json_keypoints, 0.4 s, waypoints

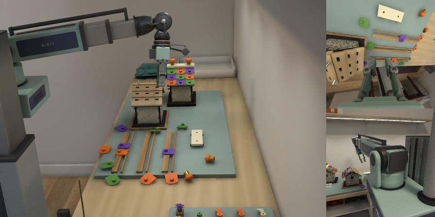R 108 -583 228, -26 6 -96, -94 -22 24, 24. Base. Camera -1458 -717 730, 93 8 -36, 6 -100 -5
{"arm": {"points": [139.0, -590.0, 343.4, 128.9, -578.3, 222.4, 87.3, -588.2, 232.9]}, "base": [0.0, 0.0, 0.000]}

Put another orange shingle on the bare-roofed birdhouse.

{"arm": {"points": [49.4, -602.2, 329.4, 51.6, -600.5, 207.5, 11.0, -585.4, 214.9]}, "base": [-0.2, 0.1, 0.000]}
